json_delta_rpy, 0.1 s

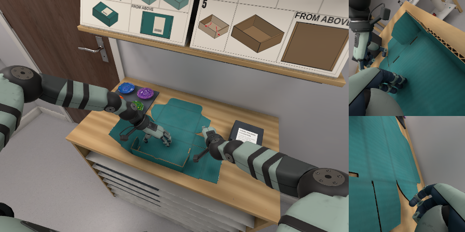R 604 -125 7, 30 -10 -95, 82 54 20, 34, tips 12 7 92, 13 70 92, 5 37 62, -8 34 55. L 506 74 13, 3 -2 -100, -22 98 -2, 81, tips 13 7 102, 18 -89 104, 3 -90 105, -11 -90 102. Base. Camera 153 -125 645, 62 22 -75, 36 -93 2

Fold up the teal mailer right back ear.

{"right": {"position": {"x": -0.4, "y": 1.6, "z": 0.3}, "grip": 0.44}}
